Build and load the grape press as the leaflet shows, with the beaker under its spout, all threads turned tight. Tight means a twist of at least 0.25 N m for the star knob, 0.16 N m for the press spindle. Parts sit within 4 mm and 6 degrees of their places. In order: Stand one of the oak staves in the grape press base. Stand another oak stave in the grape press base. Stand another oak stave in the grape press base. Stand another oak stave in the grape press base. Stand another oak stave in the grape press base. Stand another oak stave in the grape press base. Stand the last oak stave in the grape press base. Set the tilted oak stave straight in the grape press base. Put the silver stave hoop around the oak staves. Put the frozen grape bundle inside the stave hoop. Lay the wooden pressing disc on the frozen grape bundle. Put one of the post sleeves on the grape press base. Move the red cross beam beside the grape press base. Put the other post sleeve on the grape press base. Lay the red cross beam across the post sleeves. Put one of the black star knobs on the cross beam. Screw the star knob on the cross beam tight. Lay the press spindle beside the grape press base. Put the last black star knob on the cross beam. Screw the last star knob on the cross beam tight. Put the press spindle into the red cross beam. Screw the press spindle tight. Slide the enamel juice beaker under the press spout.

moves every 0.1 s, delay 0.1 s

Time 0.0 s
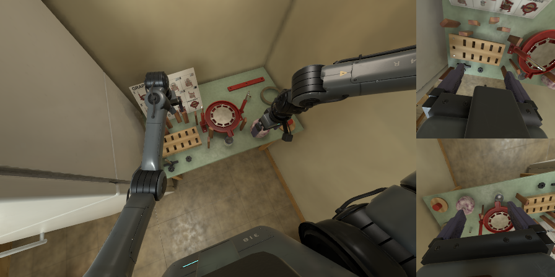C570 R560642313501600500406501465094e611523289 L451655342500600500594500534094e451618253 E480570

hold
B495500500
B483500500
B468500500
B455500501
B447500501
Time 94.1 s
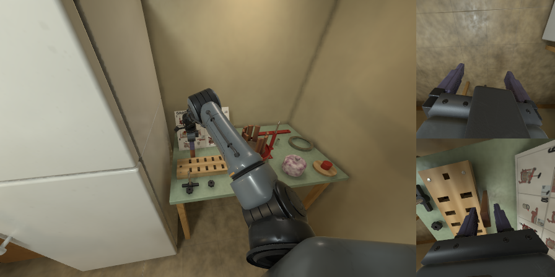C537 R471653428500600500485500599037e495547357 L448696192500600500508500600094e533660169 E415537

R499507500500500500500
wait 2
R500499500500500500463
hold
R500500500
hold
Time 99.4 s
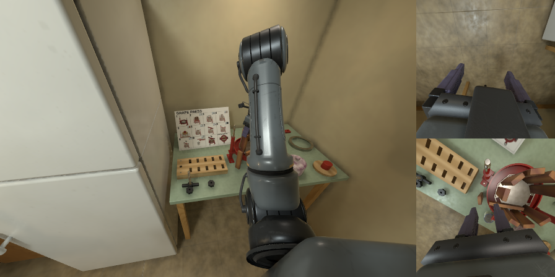C537 R551617411487598512564499577038e529510341 L448696192500600500508500600094e533660169 E415537

R491545495502505503500
R496535498501502502500
R499524499
R500511500
R500503500
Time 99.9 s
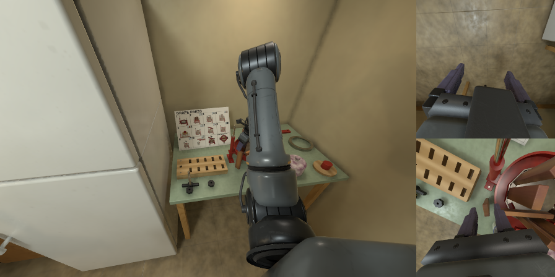C537 R547638408483597517570500571038e531517349 L448696192500600500508500600094e533660169 E415537

hold
hold
hold
R500512500500501500500
R500524500500502500500
R499529500500503500500
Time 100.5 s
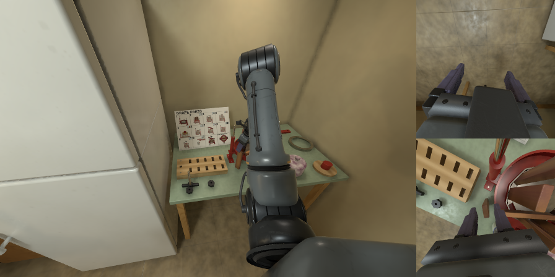C537 R547641408483597517571500571038e532519350 L448696192500600500508500600094e533660169 E415537

R499527500501503500500
R500522499
R500515499500501500500
R500507500
hold
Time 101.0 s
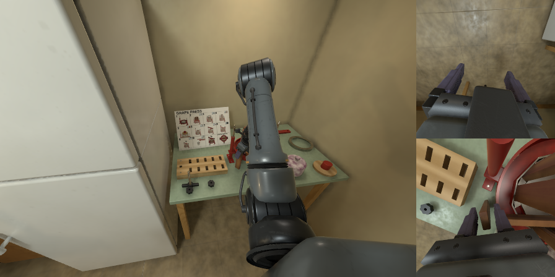C537 R547654408484597518574500568038e533526356 L448696192500600500508500600094e533660169 E415537

hold
R500499500500500500462
hold
R500500500
hold
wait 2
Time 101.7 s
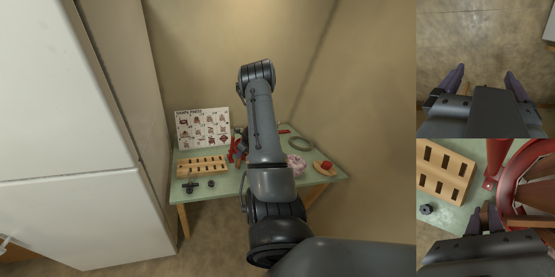C537 R547654408484597518574500568018e533526356 L448696192500600500508500600094e533660169 E415537

R500497500
R500481500
R500463501
R500451501
R500447500e490472474
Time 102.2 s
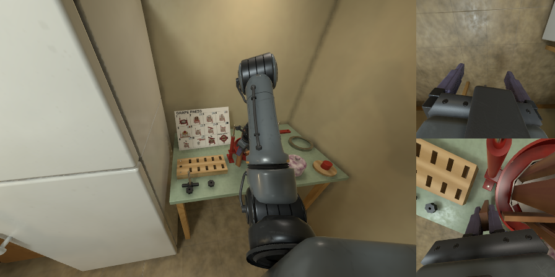C537 R547646408484597518574500568017e532521352 L448696192500600500508500600094e533660170 E415537

R500449500
R500453500e486482479
R501452501e464497491
R501447501500500500500e452509500
R505446504500501500500e469508501
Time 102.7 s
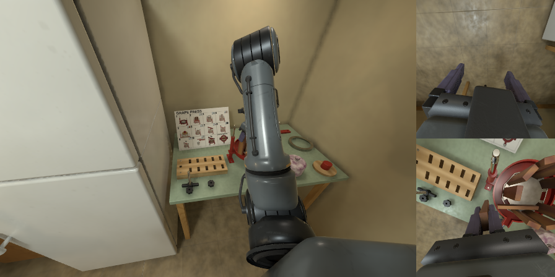C537 R547618408484597518574500567017e522511341 L448696192500600500508500600094e533660169 E415537

R512448510500502500500e497501500
R522457518499504500500e522497503
R532467526499506500500e539498507
R538476532500507500500e548502511
R541484534501508500500e552508513
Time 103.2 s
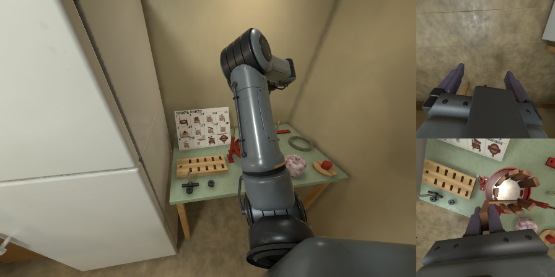C537 R556593416485597518578500563017e523512342 L448696192500600500508500600094e533660170 E415537

R542488534501508500500e554514513
R543489535501508500500e558519512
R542493535501508500500
R541501534501508500500
R533515528501506500500
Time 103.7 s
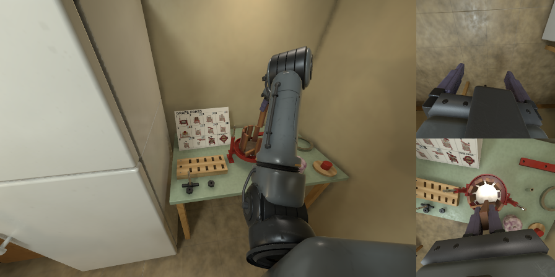C537 R579586434488597520586500551017e554521348 L448696192500600500508500600094e533660170 E415537

R523531520501504499500
R513541512501503499500
R505545505e495508508
R501546502e492504506
R500545500e494504506
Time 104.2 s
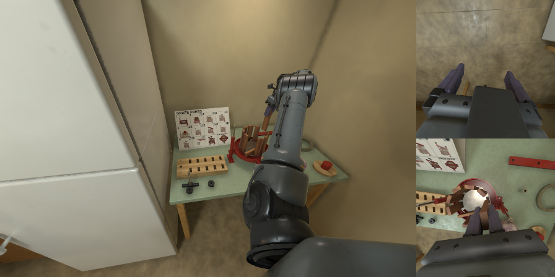C537 R590602444489597522590500544017e564535354 L448696192500600500508500600094e533660169 E415537

R500543499
R500539500
R500530500
R500518500e502505502
R500509500e503501500
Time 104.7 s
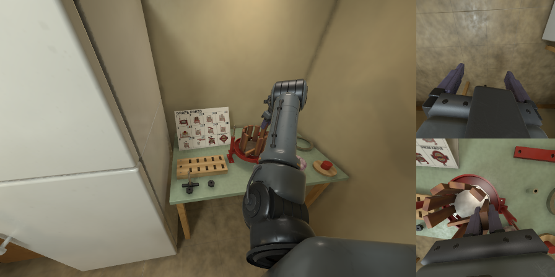C537 R590624444490597522590500544017e562540358 L448696192500600500508500600094e533660169 E415537

R500503500
hold
hold
hold
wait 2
R500506500499499501500
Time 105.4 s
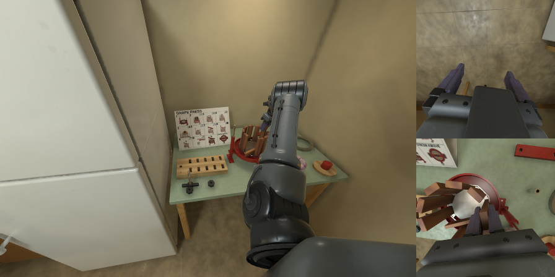C537 R590626444490597522590500544017e562540358 L448696192500600500508500600094e533660169 E415537

R500513500
R500515500
R501513501
R500515500e504506501
R500514500e504505501
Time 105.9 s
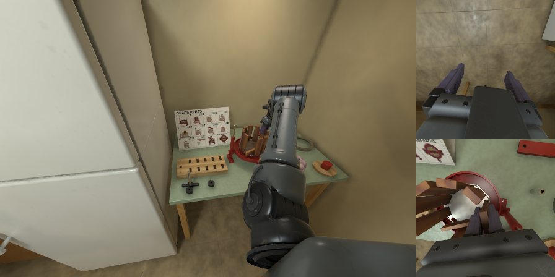C537 R591633444489597521589501545017e564543359 L448696192500600500508500600094e533660169 E415537

R500508500
hold
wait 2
R499505499500500500521
hold
hold
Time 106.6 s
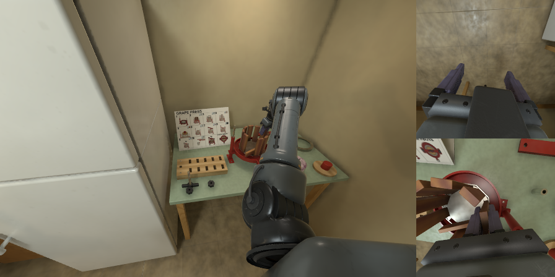C537 R591635444488597521589501545017e565544359 L448696192500600500508500600094e533660169 E415537

hold
hold
hold
hold
hold
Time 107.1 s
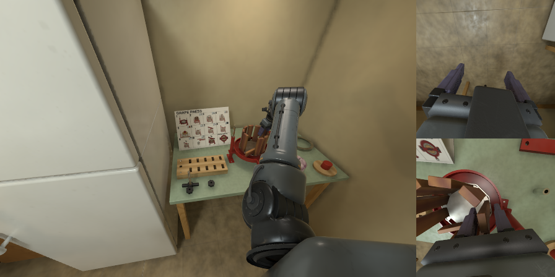C537 R591636444488597521589501545038e565545359 L448696192500600500508500600094e533660169 E415537

R500490500
R500473500
R499465498500503498496
R496470495501509495500
R492480492502513494500
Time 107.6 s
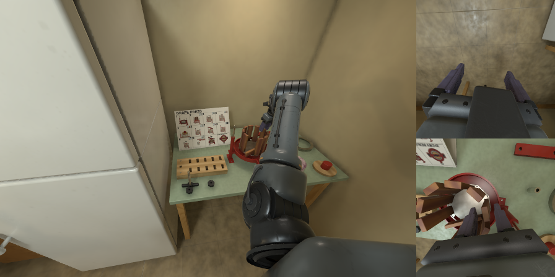C537 R590625443492597522591499541038e563539357 L448696192500600500508500600094e533660169 E415537

R490491490503515493500
R491496490505516492500
R491497490505516493500
R491497490505515493500
R492498490506515493500
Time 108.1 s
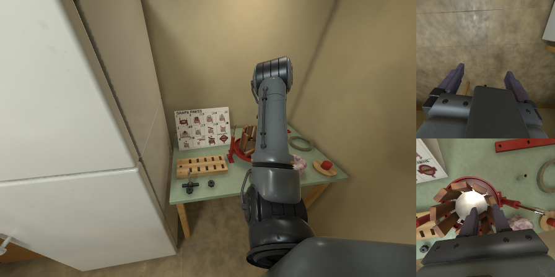C537 R585620438512595529598484513034e544525354 L448696192500600500508500600094e533660169 E415537

R492497489507515493500
R491497489508515493500
R491497490508514493500
R491497490509514494500
R491496490510514494500
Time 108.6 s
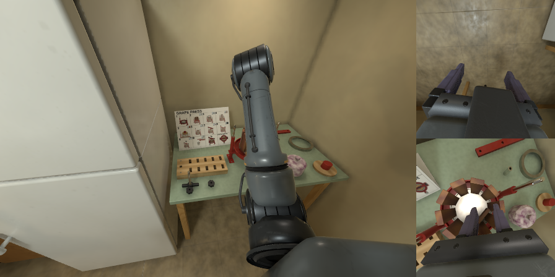C537 R581619432533587537594472482034e528518349 L448696192500600500508500600094e533660169 E415537

R491496489510514494500
R491497490510514495500
R491496490511513495500
R491496490512512495500
R491496490512512495500e476503495
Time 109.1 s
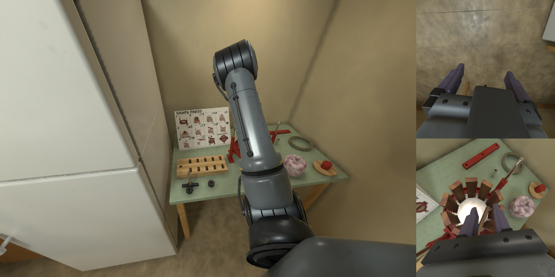C537 R576616427551574543583470453034e515516344 L448696192500600500508500600094e533660169 E415537

R491497489512512495500
R490498489513511495500
R490499490514511495500e486505498
R491499490514510495500e491506501
R491501489514510495500e495507504
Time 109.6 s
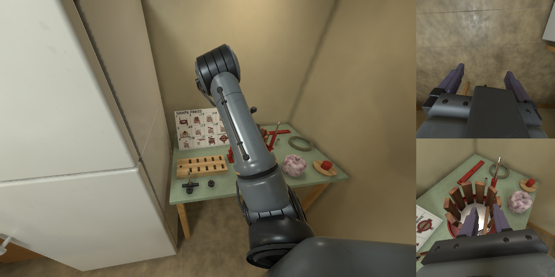C537 R570615421567558547568478430034e504518342 L448696192500600500508500600094e533660169 E415537

R491504489515509496500e498510509
R490509489515508496500e499515514
R490515490515508495500e500523520
R492524491514507496500e504531526
R494533493510505497500e505536528
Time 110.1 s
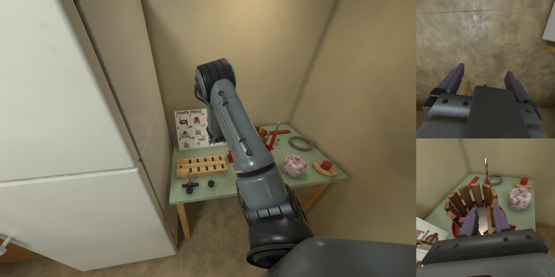C537 R565620415578538549555495416034e503525348 L448696192500600500508500600094e533660169 E415537

R497533496506502498500e500534522
R500525498
R501515500
R500506501
hold
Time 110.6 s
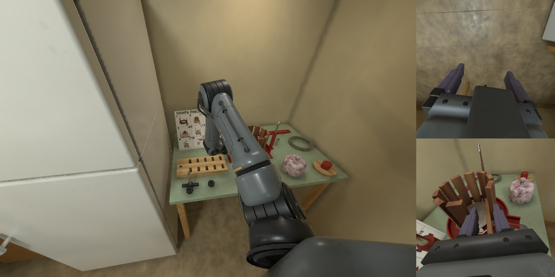C537 R564633414581533549552501415034e504540358 L448696192500600500508500600094e533660169 E415537

hold
hold
hold
R500511500
R501522500499501500500
R502526500
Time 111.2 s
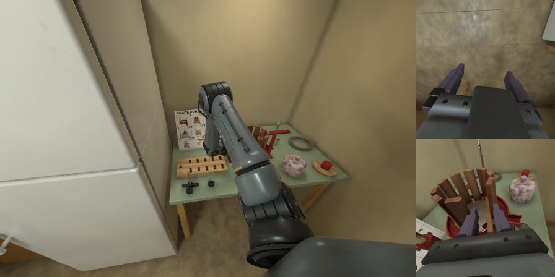C537 R564636414581533549552500415034e504541359 L448696192500600500508500600094e533660169 E415537

R500525501
R500525501
R500525501499500500500
R501520500e502518506
R501513500
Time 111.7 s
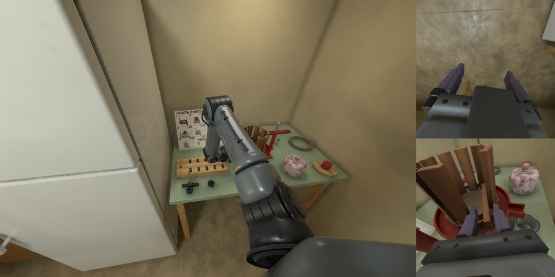C537 R564650414581533548551499414034e507554365 L448696192500600500508500600094e533660169 E415537

R500507500
hold
hold
R499500500500500500466
hold
R500500500
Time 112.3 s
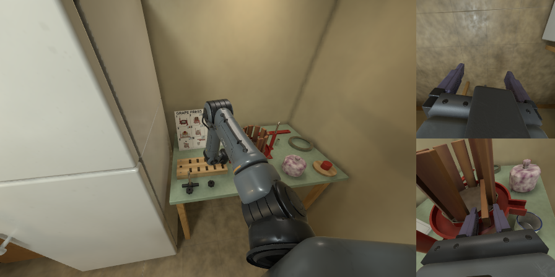C537 R564653414581533548551499414034e507558366 L448696192500600500508500600094e533660169 E415537

hold
hold
hold
hold
hold
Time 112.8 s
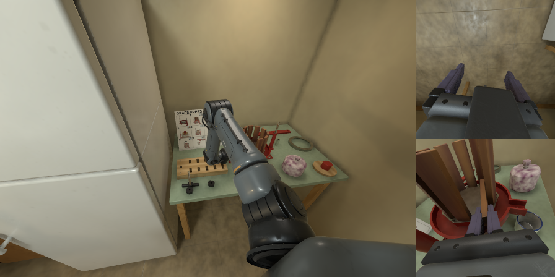C537 R564653414581533548551499414013e507558366 L448696192500600500508500600094e533660169 E415537

R500499500
R495497500
R491494499
R490493499
R491494500
R495496500
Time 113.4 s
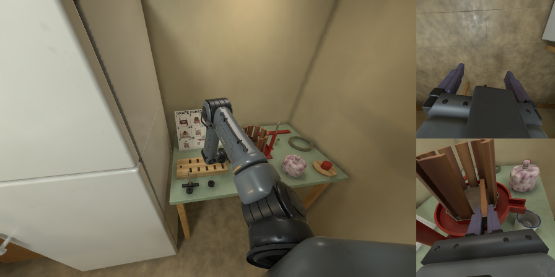C537 R561651414581534548551499414013e506556365 L448696192500600500508500600094e533660169 E415537

hold
hold
hold
hold
R485490495496501504500
R471479490492502508500
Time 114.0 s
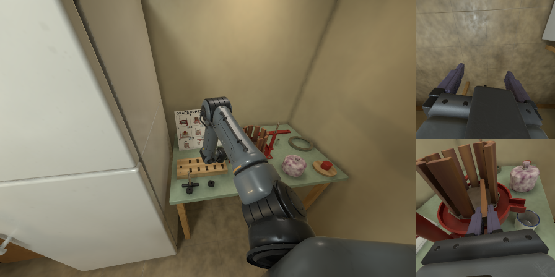C537 R560650414581534548551499414013e506555364 L448696192500600500508500600094e533660169 E415537

R467474489488501508500
R473476488485499506500
R483482488483496503500e504465482
R490487490482494501500e504474485
R494489492482493500500e505479488
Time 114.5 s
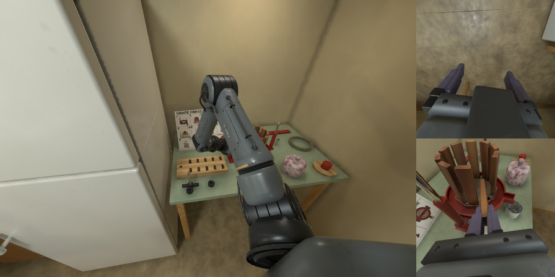C537 R546638408576553539553485417013e507534356 L448696192500600500508500600094e533660169 E415537

R496491493483492499500e508482491
R498493494484491499500e516487496
R500494494484491499500e518489497
R501494494484490499500e517490497
R501494495484490499500e520491499
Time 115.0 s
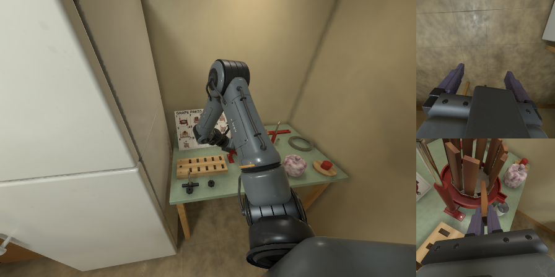C537 R544633403570564530566457438013e515523351 L448696192500600500508500600094e533660170 E415537

R501495495484490499500e521493500
R502496495485489499500e522495500
R503496496485489499500e517494498
R503495496485489499500e512493496
R503495497485489500500e517495497
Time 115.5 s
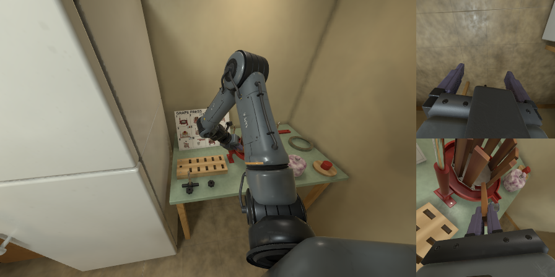C537 R545631401566571525574443465013e524521351 L448696192500600500508500600094e533660169 E415537

R503496498485488500500e519496498
R505496499485488500500
R504495500486488501500
R504495501486489502500e516497497
R505496503486488502500e519499499
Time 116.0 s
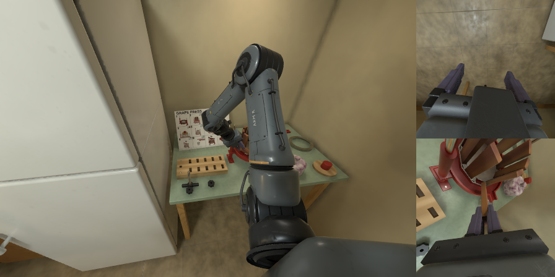C537 R547629400561577518578438499013e531517349 L448696192500600500508500600094e533660169 E415537

R507497504485488502500e512499498
R508496506486488502500
R508496508486488503500
R509496510486488504500
R511496512486488505500
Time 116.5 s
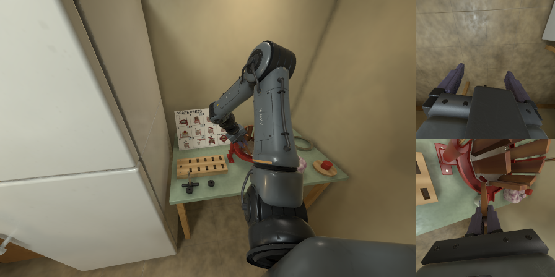C537 R551626402555583509577446533013e537516348 L448695192500600500508500600094e533660170 E415537

R511496513487487505500
R511496513487487505500
R511496512487487505500
R511496513488487505500
R511496513488487506500
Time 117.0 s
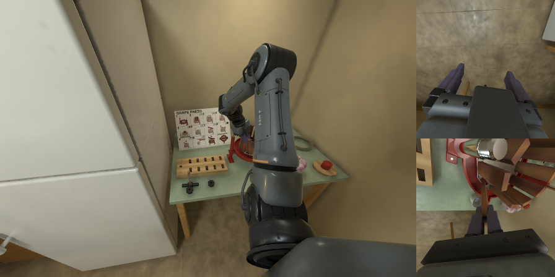C537 R557624409545589498570466563013e538518349 L448695192500600500508500600094e533660170 E415537

R511496513488487506500
R510496513489487506500
R510497512489488506500
R509497510491489506500
R507497507493492505500
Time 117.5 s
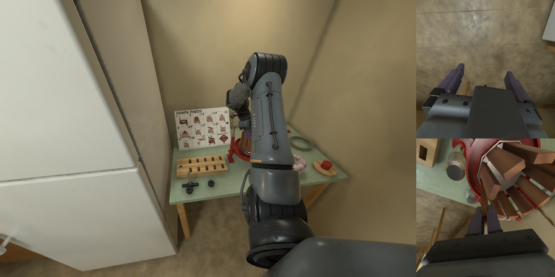C537 R563622416537592488555490583013e536522353 L448695192500600500508500600094e533660170 E415537

R505498505496495503500
R502499503497497502500
R501499502
R501500501500499500500
R500500500500499500500
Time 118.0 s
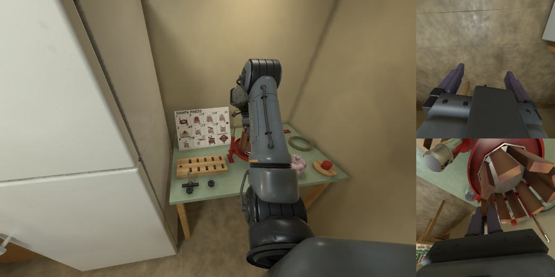C537 R565621419533593483547500588013e535525355 L448695192500600500508500600094e533660170 E415537

R500500500
hold
hold
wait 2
R501501499502501504500
R502503499503501507500
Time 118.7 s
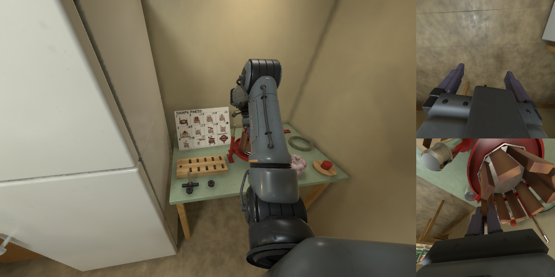C537 R565622419532593484546500589013e535525355 L448695192500600500508500600094e533660169 E415537

R502503499503500507500
R501502499502500505500
hold
R500501500
R500505500
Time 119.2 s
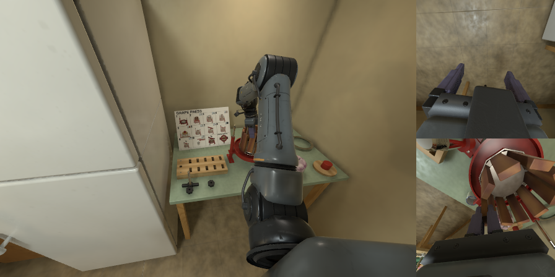C537 R566623418523596487547501588013e543523352 L448695192500600500508500600094e533660170 E415537

R500510500
R500512499
R500512499
R500512500
R499511500
